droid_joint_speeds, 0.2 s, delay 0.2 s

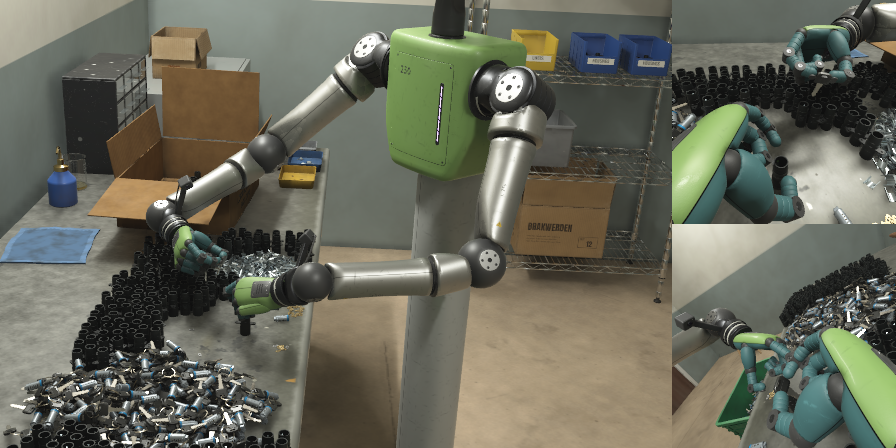R joints 41 25 -42 53 126 -72 -28, 559 -81 129, -53 78 -34, 78 60 15, 8, tips 17 30 107, 18 62 108, 6 45 64, -10 42 57, -22 42 52. L joints 31 19 -36 73 84 -58 -17, 548 9 67, -34 -59 -74, -78 61 -13, 21, tips 16 -22 106, 16 -73 108, 6 -43 74, -10 -40 66, -22 -39 59. Camera 1421 1349 865, -59 -73 -36, -79 61 4

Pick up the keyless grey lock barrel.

[0.00, 0.00, 0.00, 0.00, 0.00, 0.00, 0.00, 1.00, 0.000, 0.000, 0.000, 0.000, 0.000, 0.000, 0.000, 0.000, 0.000, 0.000, 0.000, 0.000, 0.000, 0.000, 0.000, -0.01, 0.10, -0.13, 0.29, -0.05, -0.15, -0.85, 0.78, 0.000, 0.000, 0.000, 0.001, 0.005, 0.000, 0.000, 0.000, 0.000, 0.000, 0.000, 0.000, 0.000, 0.000, 0.000]
